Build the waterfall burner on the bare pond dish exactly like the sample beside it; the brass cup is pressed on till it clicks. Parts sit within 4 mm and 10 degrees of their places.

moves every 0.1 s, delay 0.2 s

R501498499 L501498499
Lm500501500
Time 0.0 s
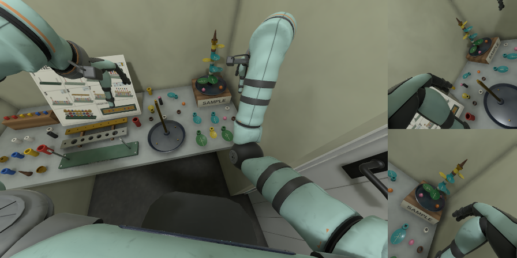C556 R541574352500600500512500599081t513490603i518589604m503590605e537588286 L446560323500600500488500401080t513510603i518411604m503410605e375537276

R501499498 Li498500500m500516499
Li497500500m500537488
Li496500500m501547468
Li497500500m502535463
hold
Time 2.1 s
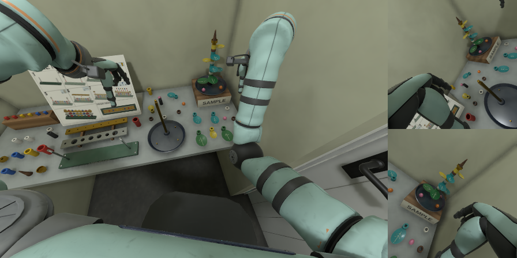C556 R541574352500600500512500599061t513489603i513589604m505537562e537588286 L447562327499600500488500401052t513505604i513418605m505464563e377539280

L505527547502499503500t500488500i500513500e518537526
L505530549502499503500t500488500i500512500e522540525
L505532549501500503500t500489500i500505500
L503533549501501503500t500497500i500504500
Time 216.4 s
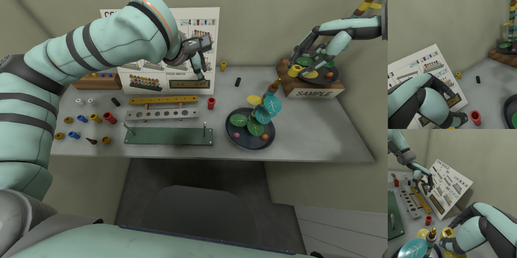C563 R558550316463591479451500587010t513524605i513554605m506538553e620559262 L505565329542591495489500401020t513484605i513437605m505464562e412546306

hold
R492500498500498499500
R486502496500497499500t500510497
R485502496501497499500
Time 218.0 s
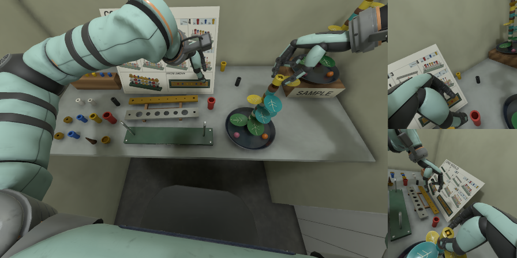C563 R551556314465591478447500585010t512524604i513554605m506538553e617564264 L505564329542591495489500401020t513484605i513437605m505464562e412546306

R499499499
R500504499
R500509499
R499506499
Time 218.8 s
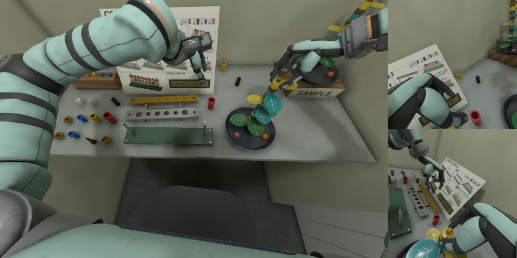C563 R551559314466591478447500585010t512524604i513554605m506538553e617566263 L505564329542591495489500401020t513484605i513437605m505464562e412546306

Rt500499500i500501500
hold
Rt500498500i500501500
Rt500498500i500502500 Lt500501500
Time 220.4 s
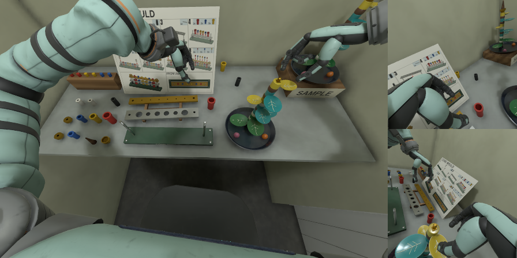C563 R562554318466592480449500586020t512516605i513562605m506537562e620563260 L490562327545588485472498404025t513487605i513434605m505463563e391548293

R540540504501506501500 L444507484497515497500e463505450
R538544500501507502500 L445511483498515499500e468502450
R534544496499509501500 L445515483499516501500e476502455
R528538494497509500500 L446518482501516502500e483507460
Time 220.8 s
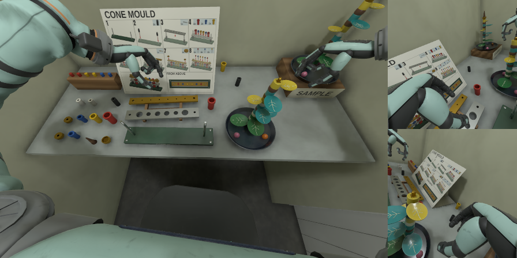C563 R579569322463592485456497590020t512516605i513562605m506537562e620577250 L465564320544585472452497413025t513487605i513434605m505463563e373549270

R520528495497508500500 L447521482502516503500e488513465
R512516496498505500500 L449524481503516504500e492519469
R505505498 L450526481504516504500
L451528481505517505500
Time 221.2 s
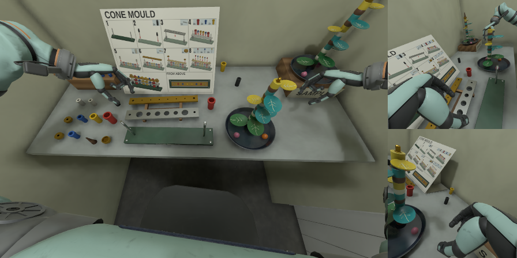C563 R590584321459590487468499595020t512516605i513562605m506537562e619584243 L441572313535587466433498426025t513487605i513434605m505463563e367555253

L452529482507517506500
L456531482508516505500
R500499499 L461532483507515505500
L471529485505512504500
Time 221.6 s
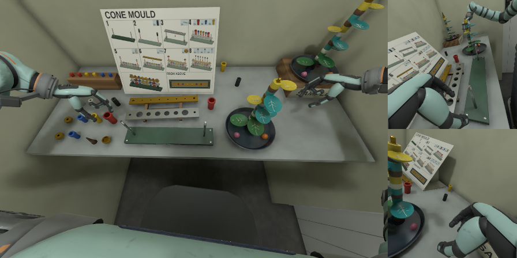C563 R591584320460591487468500595020t512516605i513562605m506537562e619584243 L422584307523592468419500441025t513487605i513434605m505463563e366563243

R500499499 L483524489504508503500
L492516494502505502500
L497506497
Le501503502
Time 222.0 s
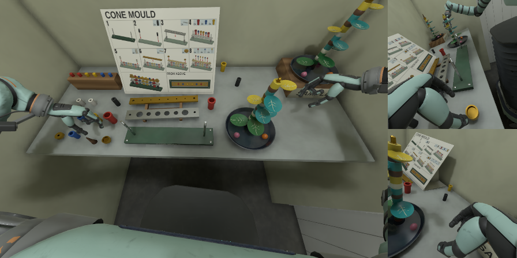C563 R591584321460591487468500595020t512516605i513562605m506537562e620584243 L409598301513596474410501457025t513487605i513434605m505463563e368571235

hold
hold
hold
hold
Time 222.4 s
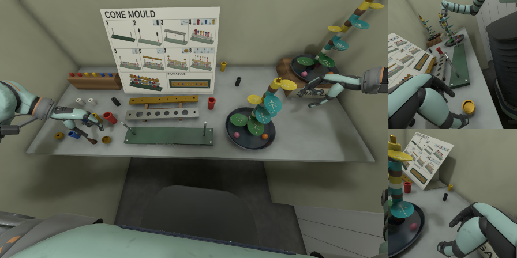C563 R591584320460591487468500595020t512516605i513562605m506537562e619584243 L409598300512596473409500458025t513487605i513434605m505463563e368572235

hold
R501499499 L501499499
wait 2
L501500499
L504506498500498500500
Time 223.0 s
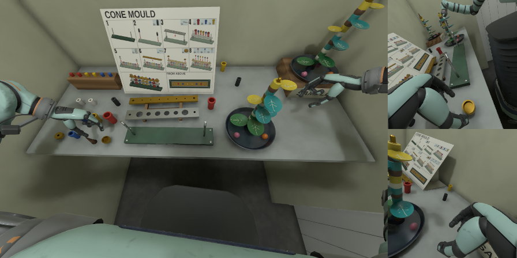C563 R591584320460591487468500595020t512516605i513562605m506537562e619584243 L409599300512596473409500458025t513487605i513434605m505463563e368572235

L508513496500496500500
L509518495500496500500
L507519495501497500500
L505517497501498500500
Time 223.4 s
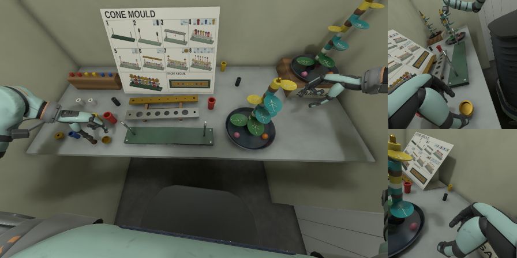C563 R591584320460591487468500595020t512516605i513562605m506537562e619584243 L412604299513596474411500454025t513487605i513434605m505463563e370576233

L503513498500499500500
L501506499
hold
hold
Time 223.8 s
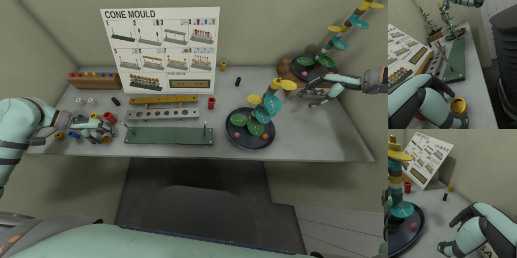C563 R591584320460591487468500595020t512516605i513562605m506537562e619584243 L413611299514596474412500452025t513487605i513434605m505463563e372581231

Lt500497500i500503500
Lt500494500i500505500
hold
Lt500495500i500505500
Lt500495500i500505500
Lt500495500
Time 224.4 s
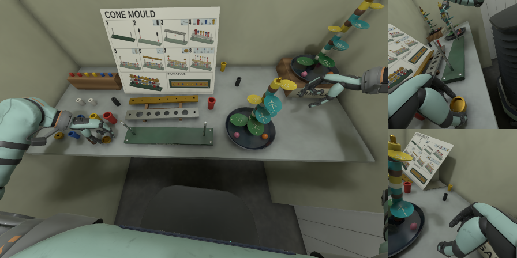C563 R591584320460591487468500595020t512516605i513562605m506537562e619584243 L413610299514596474412500452018t513482605i513439605m505464563e372581231

Lt500499500i500501500
Lt500495499i500505499m500500499
Lt500491498i501509498m500500497
Lt501487497i502512497
Lm500500497
Lt501487497i501513497m500500497
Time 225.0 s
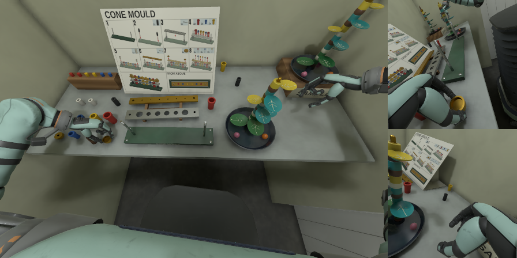C563 R591584320460591487468500595020t512516605i513562605m506537562e619584243 L413610299514596474412500452014t513479605i513442605m505463561e372581231

L501498499
L505491503m500500497e500499508
L512482509499499500500i502512497e498494517
L522474518498499500500e496488530
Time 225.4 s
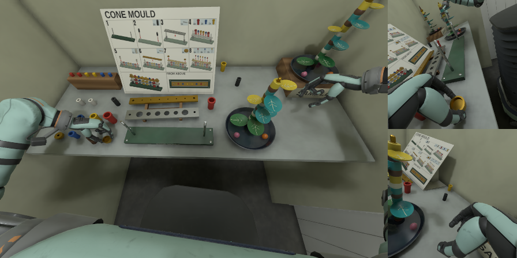C563 R591584320460591487468500595020t512516605i513562605m506537562e619584243 L413610299514596474412500452013t513479605i512442605m505463558e372580231

L530468524498499499500m500500498
L537465527498499498500
L542465527498499498500
L545466525498499499500m500499498e511486551
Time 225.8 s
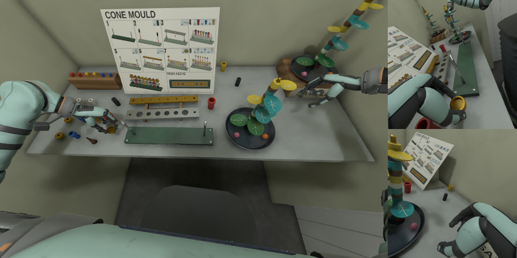C563 R591585321460591487468500595020t512516605i513562605m506537562e619584243 L424598308515595471413499451013t513479605i513442605m505463555e371573248

L547467523499499499500e517490551
L550468520499499498500e521492550
L552470517500500498500e526494548
L554472514
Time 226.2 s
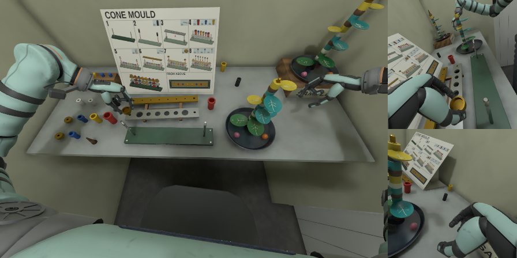C563 R591585320460591487468500595020t512516605i513562605m506537562e619584243 L444585319515593468413497451014t513479605i513442605m505462553e377567270

L556472512501500498500
L557474508501501498500
L558476505502501498500e541495539
L558478502503501499500e544495536
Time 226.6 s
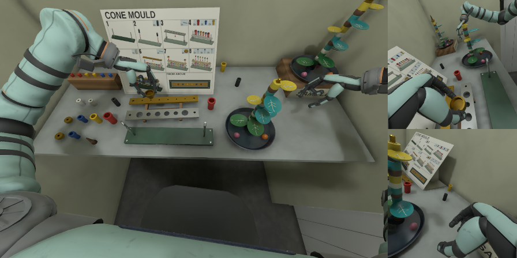C563 R591585320460591487468500595020t512516605i513562605m506537562e619584243 L465575325516593467413498451014t513479605i513442605m505462553e387564285

L559479500e546491532
L560479497503501499500e548489528
L560480495e549488524
L559481494503500499500e551487520
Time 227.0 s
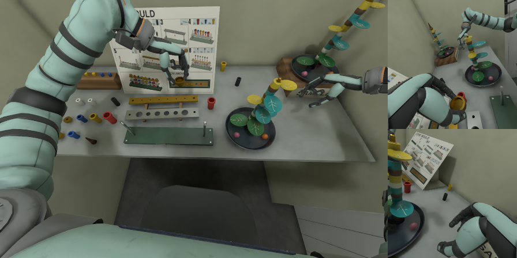C563 R591585320460591487468500595020t512516605i513562605m506537562e619584242 L494564326515594469412499453014t513479605i513442605m505462553e410558304

L559482493503500500500e553485516
L560482493503500500500
L559482493502499500500
L556482492502499500500
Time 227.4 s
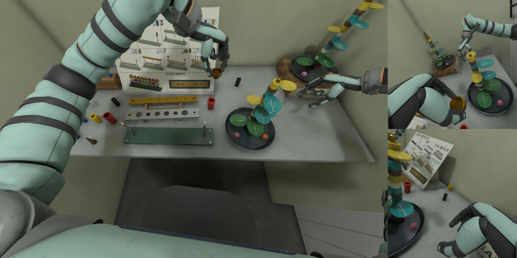C563 R591585320460591487468500595020t512516605i513562605m506537562e619584242 L517558324515595472411500454014t513479605i513442605m505462553e427553310

L551484490502498500500
L539489489
L526494488
L512497492
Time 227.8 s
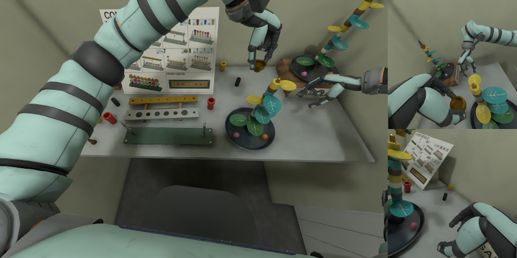C563 R591585320460591487468500595020t512516605i513562605m506537562e619584242 L541551322513596474412499453014t513479605i513442605m505462553e449543311

L503498496
hold
hold
hold
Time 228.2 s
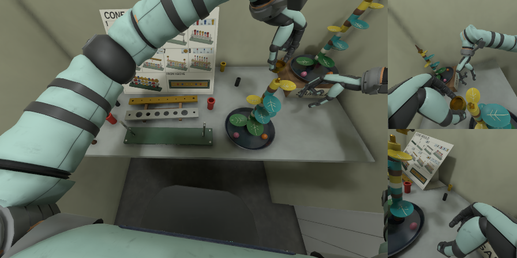C563 R591585320460591487468500595020t512516605i513562605m506537562e619584242 L548550319514596475412500452014t513479605i513442605m505462553e456541311

hold
L498498499
L497498499
hold
hold
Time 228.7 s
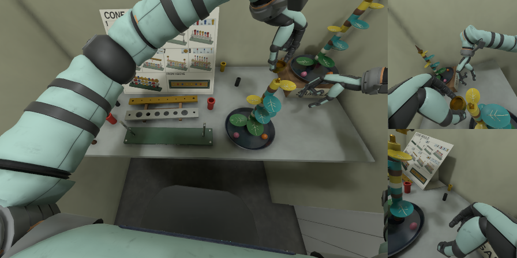C563 R591585320460591487468500595020t512516605i513562605m506537562e619584242 L548550319514596475412500452014t513479605i513442605m505462553e456541311

hold
L502500494
L505501489
L505501489
L504501491499500500500
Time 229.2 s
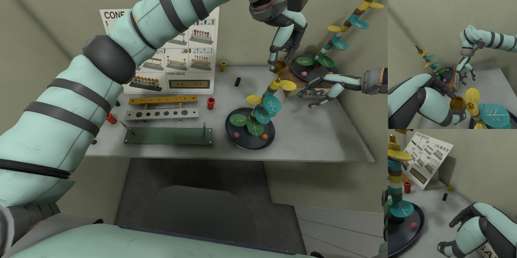C563 R591585320460591487468500595020t512516605i513562605m506537562e619584242 L549550317514596475412500452014t513479605i513442605m505462553e456541310

L502501495e505506499
L500502498
L498505499
L498506499t502487497
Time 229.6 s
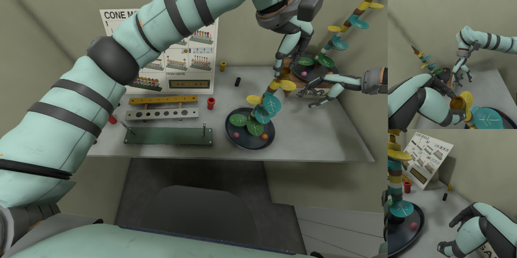C563 R591585320460591487468500595020t512516605i513562605m506537562e619584242 L551551314514595474412500452014t513479605i513442605m505462553e458542310

L499504499
hold
hold
Lt501493499i501506499
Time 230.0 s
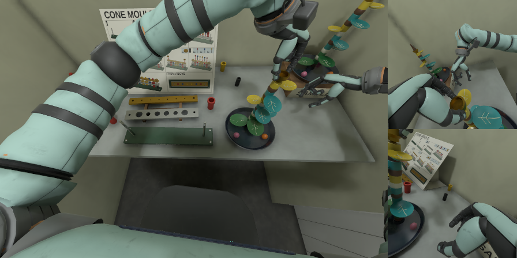C563 R591585320460591487468500595020t512516605i513562605m506537562e619584242 L551553314514595474412500452014t513479605i513443605m505462553e457543310

Lt499500500i500500501
Lt500501500i500499500
Lt500501500i500498500
Lt500502500
L499499499t500502500i500497500
Lt500507500i500494500m500501504
Lm500500505
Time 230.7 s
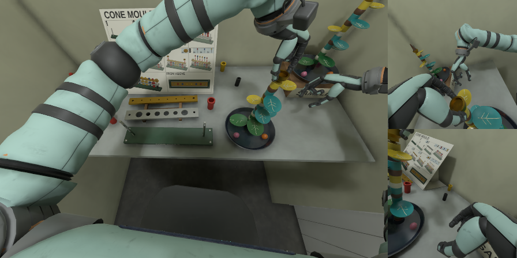C563 R591585320460591487468500595020t512516605i513562605m506537562e619584242 L551553314514595474412500452018t513482605i513440606m505462553e457543310

Lt500504500m500500505
Lm500500505
Lm500500504
Lm500500504
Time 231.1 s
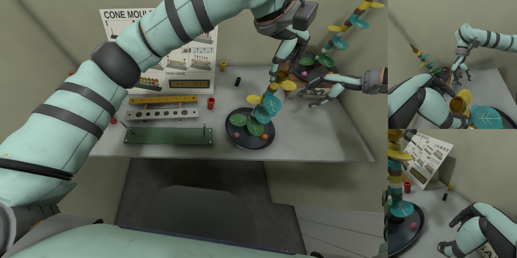C563 R591585320460591487468500595020t512516605i513562605m506537562e619584242 L551553314514595474412500452026t513488605i513435606m505463558e457544310

L499495499502500501500m500500502
L499490498504500502500
L499488497507500504500
L500490497512500506500
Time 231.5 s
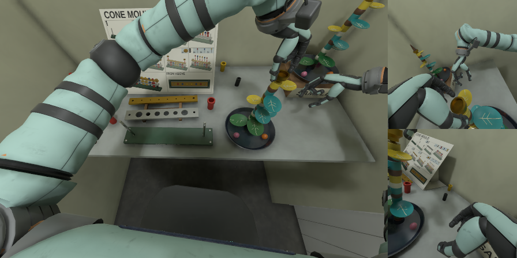C563 R591585320460591487468500595020t512516605i513562605m506537562e619584242 L551552314512596477412500452026t513488605i513434606m505463562e458541310

L500493497513500507500
L500495497510500505500
L500497498506500503500
hold
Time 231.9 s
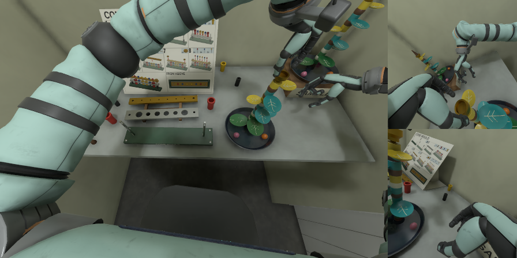C563 R591585320460591487468500595020t512516605i513562605m506537562e619584243 L551549314504600493412500452026t513488605i513434606m505463562e460534309

L498498499
hold
hold
Lt500494500i500506500
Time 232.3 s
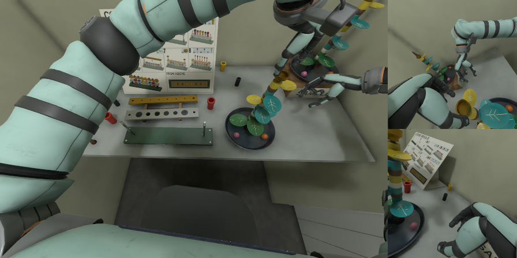C563 R591585320460591487468500595020t512516605i513562605m506537562e619584242 L551549314503600495412500452026t513488605i513434606m505463562e461533309

hold
Lt500494500i500506500
Lt500493499i500506499
Li500506499
Lt500494500i500505500
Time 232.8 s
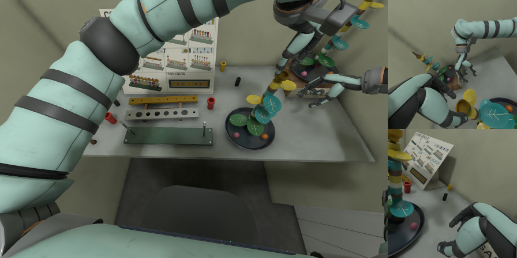C563 R591585320460591487468500595020t512516605i513562605m506537562e619584242 L551549314503600495412500452018t513483605i513440606m505463562e461533309

Lt500496500i500504500
Lt500496500i500504500
Lt500495500i500505500
Lt500495500i500504500
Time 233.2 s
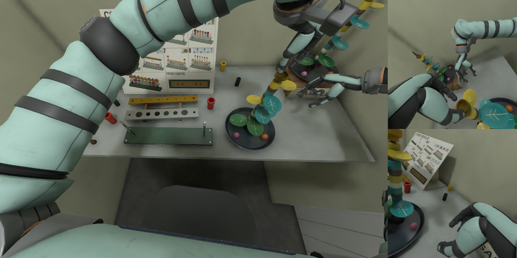C563 R591585320460591487468500595020t512516605i513562605m506537562e619584242 L551549314503600495412500452008t513476605i513446605m505463562e461533309

Lt500495500i500504500
Lt500495500i501505500
Lt500495500i501505500
Lt500495500i501505500
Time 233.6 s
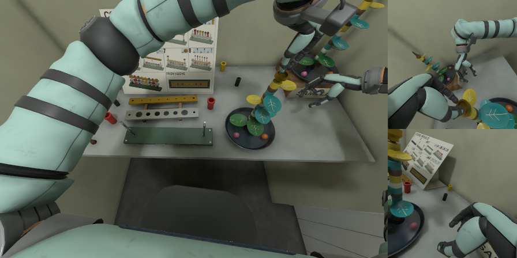C563 R591585320460591487468500595020t512516605i513562605m506537562e619584242 L551549314503600495412500452000t513470605i513451605m505463562e461533309

L499501499
L499504499t500492497i501508497
L499505498t502482493i503518492m500500497
L499505498t502480492i503519491
